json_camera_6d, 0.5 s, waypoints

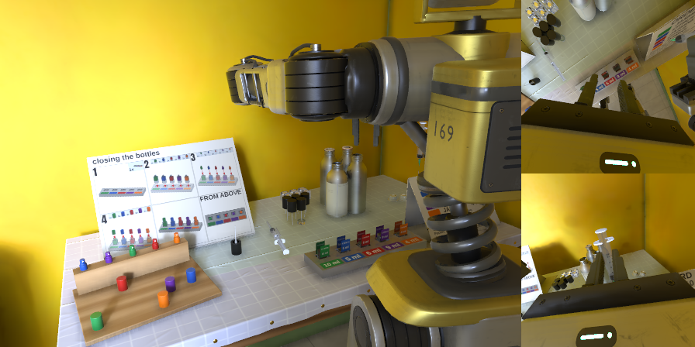R 431 -89 1055, -30 -27 92, 95 -13 27, 15. L 269 -84 1011, 11 89 45, 92 8 -38, 37. Base. Camera 1293, -4 -95 -31
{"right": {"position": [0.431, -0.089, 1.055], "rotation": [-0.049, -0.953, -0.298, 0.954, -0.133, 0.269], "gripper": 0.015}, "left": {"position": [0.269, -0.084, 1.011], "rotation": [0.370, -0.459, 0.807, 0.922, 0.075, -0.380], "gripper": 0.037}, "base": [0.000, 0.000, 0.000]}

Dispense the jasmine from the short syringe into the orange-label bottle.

{"right": {"position": [0.520, -0.137, 1.123], "rotation": [-0.046, -0.954, -0.297, 0.988, -0.088, 0.129], "gripper": 0.000}, "left": {"position": [0.139, -0.082, 1.023], "rotation": [0.083, -0.457, 0.886, 0.995, -0.015, -0.102], "gripper": 0.037}, "base": [0.000, 0.000, 0.000]}
